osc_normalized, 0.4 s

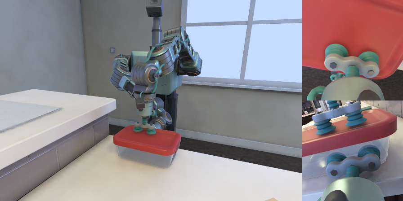R 678 191 28, 100 0 -1, 0 -100 0, 0. L 706 198 71, 0 0 -100, 0 -100 0, 0. Camera 1228 422 331, -90 -35 -26, -36 93 1

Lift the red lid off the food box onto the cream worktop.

[0.000, 0.000, 0.000, 0.000, 0.000, 0.000, 1.00, 0.003, 0.002, -0.021, 0.000, 0.000, 0.000, 1.00]
